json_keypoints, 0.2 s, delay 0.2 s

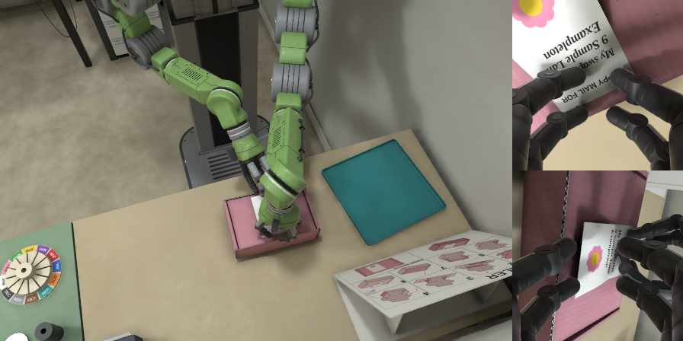R 491 -21 891, 74 19 -64, 62 15 77, 31, tips 19 -24 147, 18 24 147, -18 23 146, -18 -24 146. L 604 -25 869, 3 -1 -100, 54 84 1, 18, tips 18 17 147, 18 -17 147, -18 -16 147, -18 16 147. Base. Camera 925 -188 1826, -46 15 -88, 30 95 1
{"right": {"points": [401.6, -44.1, 967.8, 474.9, -25.4, 871.2, 506.8, -17.6, 910.5], "thumb": [18.8, -23.6, 147.0], "index": [18.4, 23.7, 146.7], "middle": [-18.4, 23.5, 146.5], "ring": [-18.4, -23.7, 146.5]}, "left": {"points": [600.4, -23.9, 988.7, 614.8, -8.6, 869.1, 594.1, -40.7, 868.5], "thumb": [18.1, 16.9, 146.9], "index": [18.4, -17.3, 146.9], "middle": [-18.4, -15.5, 146.9], "ring": [-18.4, 15.8, 146.7]}, "base": [0.0, 0.0, 0.000]}

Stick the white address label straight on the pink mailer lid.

{"right": {"points": [389.5, -62.2, 992.1, 472.0, -55.1, 901.5, 501.9, -52.2, 943.8], "index": [18.4, 23.6, 146.5], "middle": [-18.4, 23.7, 146.5], "ring": [-18.4, -23.9, 146.8]}, "left": {"points": [595.4, -23.9, 1003.1, 609.4, -7.8, 883.4, 589.5, -40.6, 882.9], "thumb": [18.0, 16.6, 146.9], "index": [18.4, -18.3, 148.1], "middle": [-18.4, -16.4, 146.9], "ring": [-18.4, 15.7, 146.6]}, "base": [0.0, -0.1, 0.000]}
